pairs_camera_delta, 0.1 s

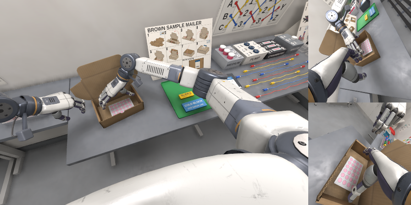R -179 -4 668, 0 58 82, -86 41 -29, 96, tips 15 -33 110, 21 126 110, 4 127 111, -13 127 108, -30 122 87. L -327 47 537, -6 43 90, -78 55 -31, 45, tips 15 -17 125, 24 -77 125, 6 -77 125, -10 -40 66, -22 -39 60. Base. Head -19 55. Camera 613, 0 -58 -82

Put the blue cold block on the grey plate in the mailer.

R: position x=+14 y=-16 z=-26 rotation rx=-0.1 ry=+0.1 rz=-0.1 thumb thumb_x=+0 thumb_y=+0 thumb_z=-1 index index_x=+0 index_y=+0 index_z=+0 middle middle_x=+0 middle_y=+0 middle_z=-1 ring ring_x=+0 ring_y=+0 ring_z=+0 little little_x=+0 little_y=+0 little_z=+0 | L: position x=+0 y=+0 z=+0 grip=+1 thumb thumb_x=+0 thumb_y=+0 thumb_z=+0 index index_x=+0 index_y=+0 index_z=+0 middle middle_x=+0 middle_y=+0 middle_z=+0 ring ring_x=+0 ring_y=+0 ring_z=+0 little little_x=+0 little_y=-1 little_z=+0 | base forward=+0 left=+0 turn_left=+0.0
